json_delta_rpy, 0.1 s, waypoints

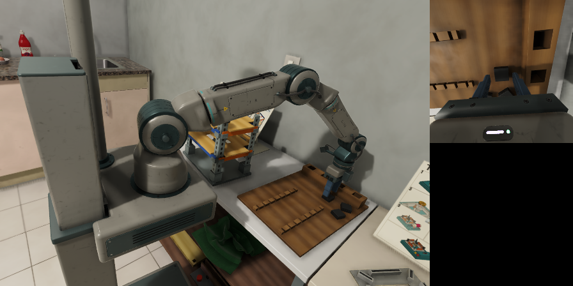R 695 -175 50, 0 -1 -100, 100 3 0, 49. Base. Camera -148 -513 604, 52 71 -47, 83 -54 11

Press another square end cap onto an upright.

{"arm": {"position": {"x": 1.3, "y": -0.2, "z": -9.5}, "rotation": {"roll": 0.0, "pitch": -0.1, "yaw": 0.1}}, "base": {"forward": 0.4, "left": 0.0, "turn_left": 0.0}}
